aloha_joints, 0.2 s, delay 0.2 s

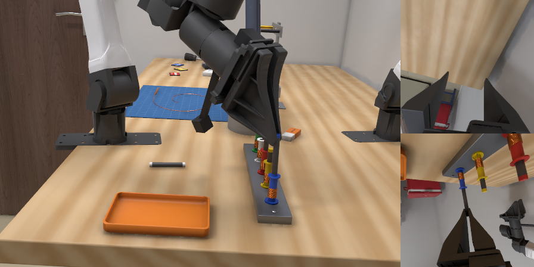R joints 39 -18 144 -8 90 0, 346 -72 105, 69 54 -48, -62 79 0, 7. L joints 0 25 73 81 89 -4, 400 296 125, 1 -3 -100, 8 100 -2, 75. Camera 842 -249 281, -93 15 -32, 15 99 4
[0.008, 0.434, 1.278, 1.422, 1.545, -0.074, 1.00, 0.675, -0.312, 2.516, -0.137, 1.578, 0.004, 0.09]

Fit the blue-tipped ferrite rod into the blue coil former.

[0.008, 0.434, 1.278, 1.422, 1.545, -0.074, 1.00, 0.675, -0.318, 2.541, -0.168, 1.578, 0.004, 0.00]
